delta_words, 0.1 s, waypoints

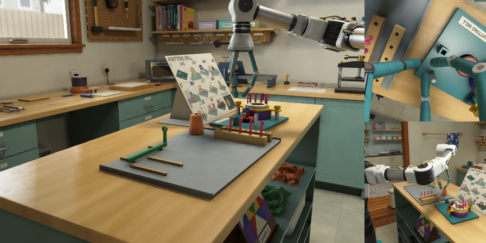R 194 170 1149, -1 100 2, 57 -1 82, 18, tips 0 -15 200, 13 8 200, -13 8 200. Camera 311, 0 23 97, 100 1 0

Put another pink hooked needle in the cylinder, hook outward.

R left 16 down 2 near 48 tipaway 0 open 1t500499500i499500500m500500500
